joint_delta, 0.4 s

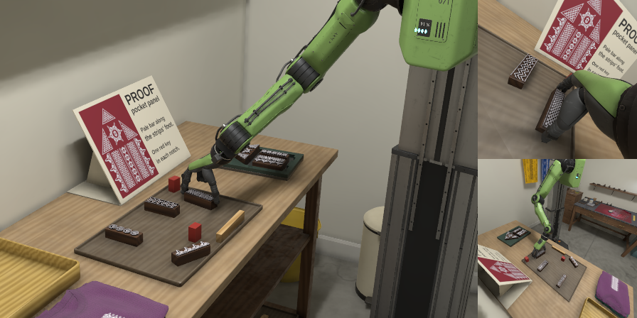R joints -14 38 75 -63 97, 292 -544 36, 0 0 -100, 3 -100 0, 96, tips 15 -11 123, 23 103 125, 7 105 125, -10 41 66. Torso joints 877. Base. Camera 1601 526 854, -75 -54 -39, -59 80 3

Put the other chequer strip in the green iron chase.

R499500501499500486t500504501i500501500m500492500r500500500 B500500500
